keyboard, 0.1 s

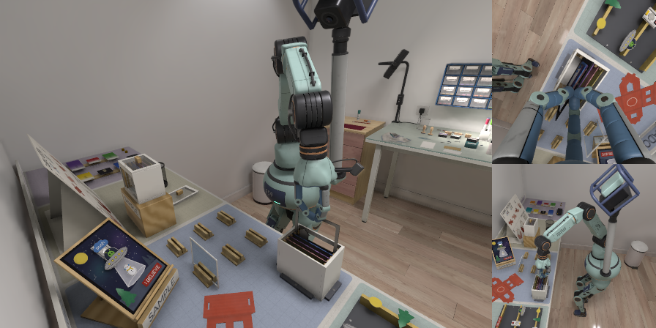R 161 353 489, 11 99 -10, -71 1 -71, 0, tips 0 -9 147, 5 4 146, -6 4 146. Base. Camera 534, -1 40 92, 100 3 0

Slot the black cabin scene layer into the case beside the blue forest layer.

> f4 s1
